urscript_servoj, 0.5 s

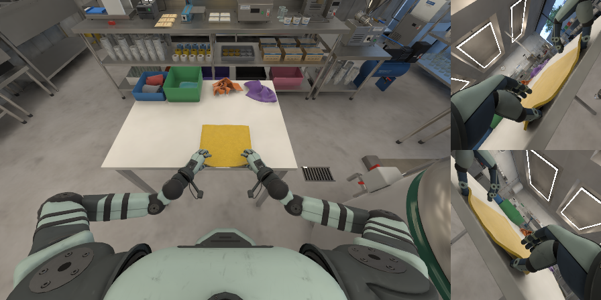R joints 30 54 100 126 -36 33 -141, 462 -89 828, 56 28 -78, 70 34 63, 37, tips 13 16 106, 16 65 108, 1 65 108, -12 66 105. L joints 48 54 77 125 -45 34 -136, 459 85 829, 55 -29 -78, -70 35 -62, 38, tips 13 -14 106, 20 -64 108, 3 -67 108, -13 -68 105. Torso joints 691. Base. Head 0 56. Camera 124 0 1412, 56 0 -83, 0 -100 0
servoj([0.5287, 0.9338, 1.7393, 2.1910, -0.6235, 0.5736, -2.4559]) # right
rq_move(138) # right
set_thumb([0.013, 0.016, 0.106]) # right
set_index([0.016, 0.065, 0.108]) # right
set_middle([0.001, 0.065, 0.108]) # right
set_ring([-0.012, 0.066, 0.105]) # right
servoj([0.8424, 0.9372, 1.3454, 2.1886, -0.7869, 0.5989, -2.3720]) # left
rq_move(133) # left
set_thumb([0.013, -0.014, 0.106]) # left
set_index([0.020, -0.064, 0.108]) # left
set_middle([0.003, -0.067, 0.108]) # left
set_ring([-0.013, -0.068, 0.105]) # left
set_torso([0.691])
set_base([0.000, 0.000, 0.0000])
set_head([0.0000, 0.9778])

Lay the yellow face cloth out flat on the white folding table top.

servoj([0.5311, 0.9395, 1.7390, 2.1992, -0.6213, 0.5773, -2.4528]) # right
rq_move(10) # right
set_thumb([0.013, -0.010, 0.103]) # right
set_index([0.018, 0.081, 0.105]) # right
set_middle([0.003, 0.080, 0.105]) # right
set_ring([-0.011, 0.080, 0.103]) # right
servoj([0.8417, 0.9367, 1.3444, 2.1981, -0.7942, 0.6071, -2.3877]) # left
rq_move(12) # left
set_thumb([0.013, 0.010, 0.102]) # left
set_index([0.018, -0.080, 0.106]) # left
set_middle([0.003, -0.081, 0.105]) # left
set_ring([-0.011, -0.081, 0.102]) # left
set_base([0.000, 0.000, 0.0001])
